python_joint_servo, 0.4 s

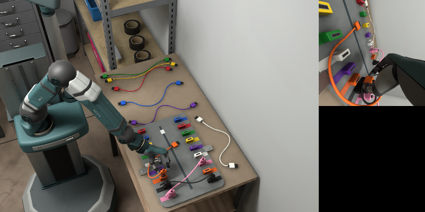R joints -50 29 118 -21 -50, 450 437 74, 61 1 -79, 4 100 4, 11, tips 16 28 124, 15 64 125, 6 45 62. Torso joints 563. Base. Camera 1179 123 1434, -60 24 -76, 38 92 0
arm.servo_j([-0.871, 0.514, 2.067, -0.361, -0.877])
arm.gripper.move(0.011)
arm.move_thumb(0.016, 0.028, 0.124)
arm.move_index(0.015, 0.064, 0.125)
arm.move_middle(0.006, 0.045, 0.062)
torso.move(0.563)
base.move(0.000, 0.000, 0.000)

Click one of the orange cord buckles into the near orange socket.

arm.servo_j([-0.875, 0.521, 2.052, -0.327, -0.909])
arm.gripper.move(0.000)
arm.move_thumb(0.017, 0.042, 0.120)
arm.move_index(0.017, 0.051, 0.121)
